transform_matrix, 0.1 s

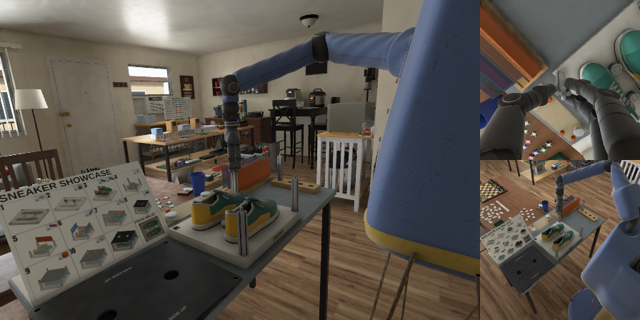R 825 -235 178, -2 2 -100, -76 65 3, 14, tips 0 -19 176, 15 17 178, -15 17 178. Base. Camera 54 610 476, 64 -74 -23, -76 -65 -4
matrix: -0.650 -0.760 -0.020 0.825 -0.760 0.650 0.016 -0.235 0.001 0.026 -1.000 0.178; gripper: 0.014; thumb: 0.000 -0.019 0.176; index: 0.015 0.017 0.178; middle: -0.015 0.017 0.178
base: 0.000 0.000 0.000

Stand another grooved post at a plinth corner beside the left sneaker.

matrix: -0.650 -0.760 -0.020 0.825 -0.760 0.650 0.016 -0.235 0.001 0.025 -1.000 0.166; gripper: 0.000; thumb: 0.000 -0.006 0.171; index: 0.015 0.007 0.174; middle: -0.015 0.005 0.174
